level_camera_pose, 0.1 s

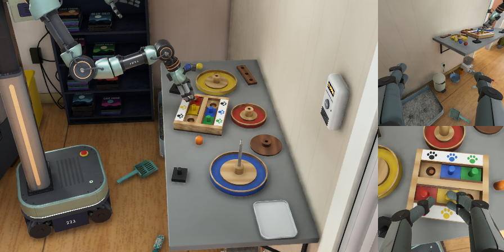R 13 1121 1588, 46 89 -3, -5 -1 -100, 22, tips 0 -20 146, 12 19 147, -12 19 147. L -315 1075 2305, 81 34 -48, -53 8 -84, 126, tips 0 75 145, 12 -74 147, -12 -74 147. Base. Camera 1213, 0 63 78, 100 0 0
R503780647546589497495499400022t500500500i500500500m500500500 L421769826581534452447508416126t500500500i500500500m500500500 B500500500

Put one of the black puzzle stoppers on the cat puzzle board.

R498778658546589502504500400021t500501500
